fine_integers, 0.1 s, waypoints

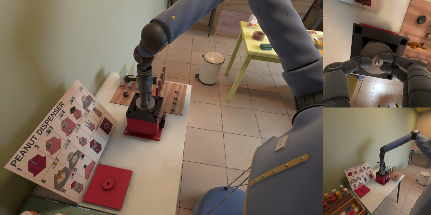R 719 -59 166, 2 -4 -100, 45 -89 4, 18, tips 0 -23 159, 15 17 160, -15 18 160. Base. Camera 402 451 788, 28 -61 -74, -89 -46 5
71861,-5892,16610,30153,7123,87,1837,0,-2322,15855,1517,1715,16012,-1517,1815,16019,0,0,0

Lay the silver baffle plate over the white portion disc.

71796,-5717,16094,30156,7127,96,336,0,-1909,15716,1517,1231,15735,-1517,1347,15835,-3,-7,-5
